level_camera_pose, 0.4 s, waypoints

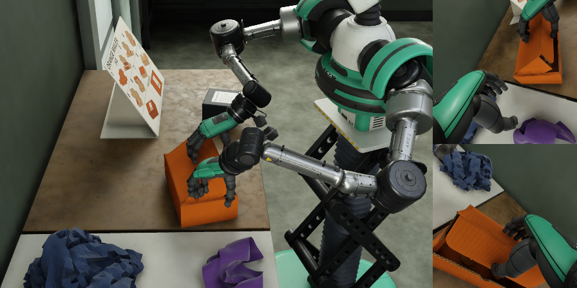R -16 881 1245, -16 99 -5, -95 -17 -25, 66, tips 15 6 124, 21 87 125, 4 87 125, -13 84 121, -27 85 109. L 3 827 1017, 0 100 0, 77 0 -64, 56, tips 15 -12 124, 21 -82 125, 4 -82 125, -13 -83 122, -27 -85 109. Base. Camera 1011, 0 56 83, 100 -1 0
R496720561484599495405483475066t500500500i500500500m500500500r500500500l500500500 L501707504500600500577500436056t500500500i500500500m500500500r500500500l500500500 B500500500

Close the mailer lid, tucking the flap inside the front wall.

R496721561481598494405480475050t500505500i500496500m500498500r500499500 Lm500501500l500501500
